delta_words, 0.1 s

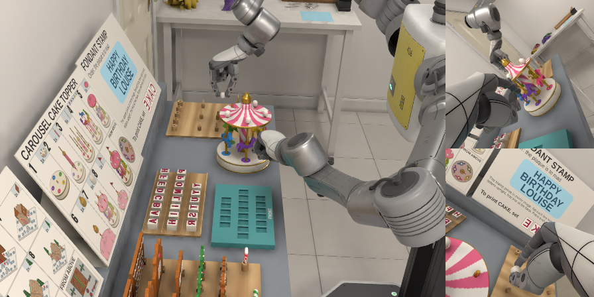R 20 696 1484, 0 100 0, -99 0 11, 3, tips 16 36 134, 17 63 136, 7 48 70, -11 46 61. L 128 759 1193, -29 89 35, 26 42 -87, 0, tips 27 -85 102, 31 -119 131, 5 -44 70, -10 -41 63. Base. Camera 1768, 2 51 86, 100 -3 0

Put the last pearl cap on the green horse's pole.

R right 22 up 16 near 45 tipright 1 close 3t501507498i501492498m500500500r500499501 L near 1t500500500i500500500m500500499r500500500 B500500500
